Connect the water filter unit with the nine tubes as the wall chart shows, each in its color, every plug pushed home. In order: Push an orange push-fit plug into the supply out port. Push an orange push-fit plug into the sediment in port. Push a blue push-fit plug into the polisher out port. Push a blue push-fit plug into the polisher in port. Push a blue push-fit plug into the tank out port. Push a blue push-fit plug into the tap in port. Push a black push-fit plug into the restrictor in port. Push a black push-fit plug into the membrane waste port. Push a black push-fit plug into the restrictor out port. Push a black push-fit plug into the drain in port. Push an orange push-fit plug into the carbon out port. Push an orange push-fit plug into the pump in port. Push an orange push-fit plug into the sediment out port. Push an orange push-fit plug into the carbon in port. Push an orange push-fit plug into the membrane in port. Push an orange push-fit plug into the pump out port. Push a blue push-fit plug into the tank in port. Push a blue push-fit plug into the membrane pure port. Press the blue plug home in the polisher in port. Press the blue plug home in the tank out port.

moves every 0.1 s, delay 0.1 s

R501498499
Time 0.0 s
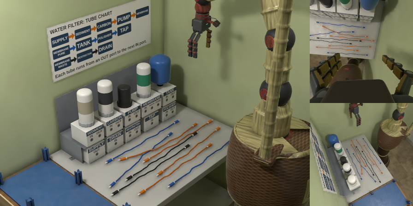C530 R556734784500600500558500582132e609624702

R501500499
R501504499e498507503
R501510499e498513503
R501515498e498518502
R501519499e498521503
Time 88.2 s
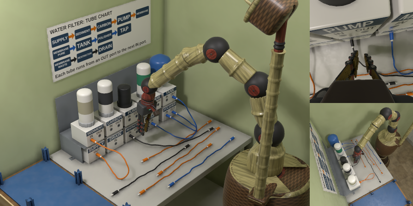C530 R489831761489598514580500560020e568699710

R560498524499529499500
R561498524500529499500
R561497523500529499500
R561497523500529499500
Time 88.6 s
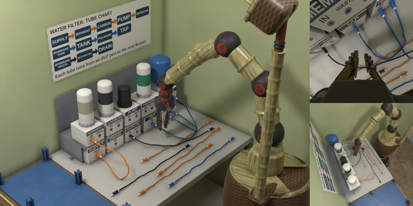C530 R514830771495598517597501523020e579693711

R562498523500529499500
R561499523500530499500
R561499523501530499500
R561500523500529499500
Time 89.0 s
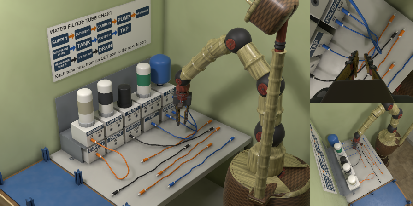C530 R539830781502599517598501481020e590690713

R561502523500529499500
R560503523500529498500
R558504522500528498500
R551504519501525499500
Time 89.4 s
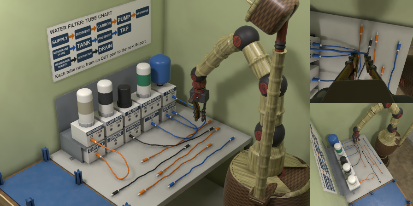C530 R564831791509599514582500443020e598690717

R542504514501520499500
R528503508500513499500
R515502501
R510503495499503498500
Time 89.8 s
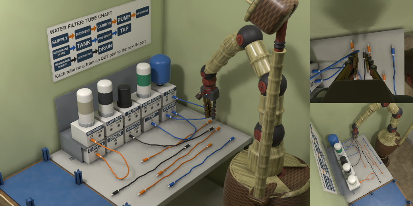C530 R577832798511599512567501425022e603690721

hold
hold
hold
hold
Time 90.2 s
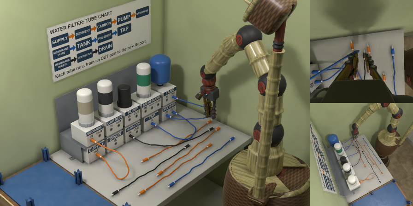C530 R577832798512598513567501426022e603690721

R508513489
R506522483498503499500
R505531480
R505534479
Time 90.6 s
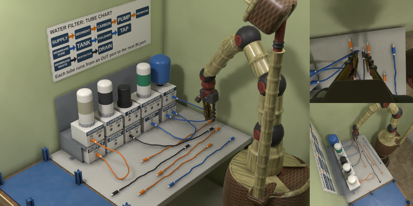C530 R576836795513598513567501426022e602691721

R508533483497503499500
R510529487497503499500
R512525489
R512522489496503499477
